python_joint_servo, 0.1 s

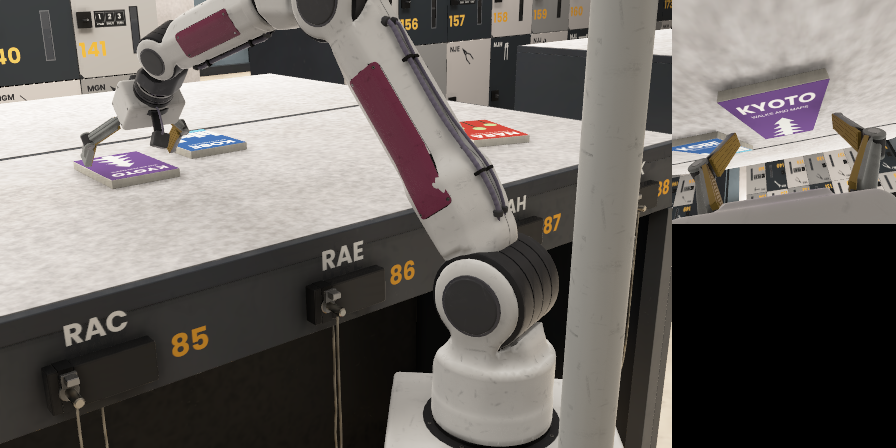R joints 30 28 81 -22 28 30, 637 -417 1119, 51 -50 -70, 70 71 0, 144. Camera 84 845 1411, 14 -94 -31, -99 -14 -3
arm.servo_j([0.527, 0.492, 1.411, -0.393, 0.484, 0.530])
arm.gripper.move(0.144)

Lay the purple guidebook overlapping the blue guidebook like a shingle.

arm.servo_j([0.534, 0.549, 1.367, -0.406, 0.470, 0.546])
